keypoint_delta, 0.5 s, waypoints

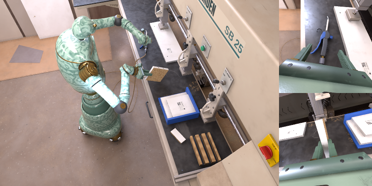R 30 1336 1125, 86 47 21, 25 -3 -97, 17. L 1 1381 1539, 6 71 70, 100 0 -8, 85. Base. Camera 2379, -3 82 58, 100 4 0

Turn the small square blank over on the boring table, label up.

R481532496521463483500489524 L500500500 B500500500
